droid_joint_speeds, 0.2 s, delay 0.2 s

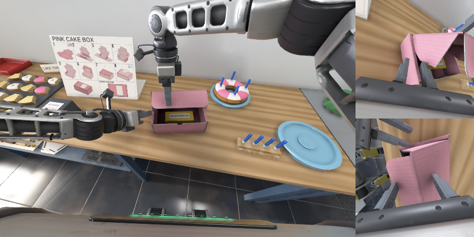R joints 106 -2 -111 64 122 -84 -34, 453 47 184, -17 -1 -98, 98 7 -17, 79. L joints 88 63 -124 132 -2 -37 114, 430 144 104, 70 -45 -56, -27 -89 37, 26. Torso joints 462. Base. Head 2 52. Camera 115 3 478, 62 2 -79, 3 -100 0

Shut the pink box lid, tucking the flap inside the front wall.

[0.00, 0.00, 0.00, 0.00, 0.00, 0.00, 0.00, 0.28, 0.16, -0.25, -0.23, -0.62, 0.33, 0.97, -0.07, 0.76, 0.002, 0.000, 0.000, 0.00, 0.00, 0.00]
